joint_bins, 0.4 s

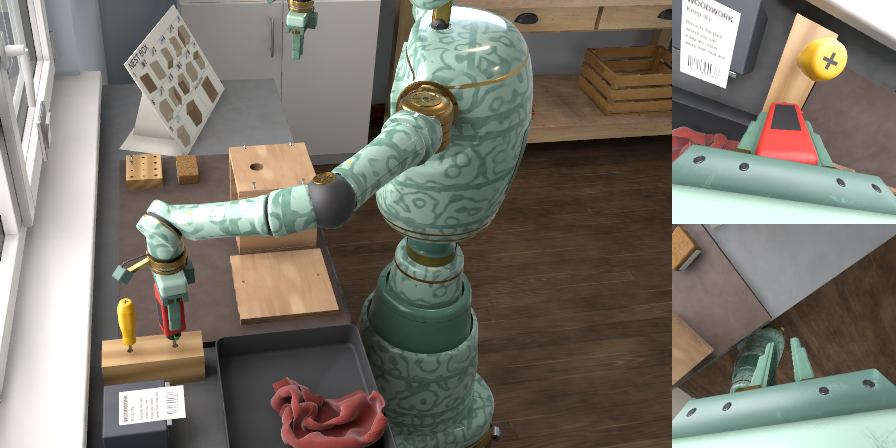R joints 131 66 -124 113 132 -98 72, 425 -341 287, 2 2 -100, 0 -100 -2, 20. L joints 91 69 -101 67 121 -90 54, 469 568 153, 0 0 -100, 52 -86 0, 45. Torso joints 367. Base. Camera 33 1634 1215, 10 -80 -59, -98 -17 6

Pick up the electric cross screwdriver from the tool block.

128 128 128 128 128 128 128 47 129 127 128 127 129 125 129 133 128 128 128 128
